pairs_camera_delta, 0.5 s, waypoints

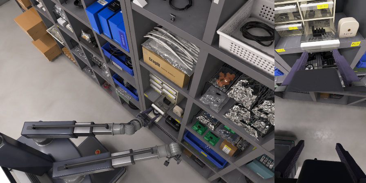R 236 441 1355, 10 49 86, 71 57 -40, 80. L 115 144 1391, 67 -34 66, 70 59 -41, 62. Camera 2165, -10 -49 -86

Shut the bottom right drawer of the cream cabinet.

R: position x=+0 y=+0 z=+0 rotation rx=+0.0 ry=+0.1 rz=+0.0 | L: position x=+15 y=-14 z=+8 rotation rx=-0.3 ry=-0.2 rz=+0.2
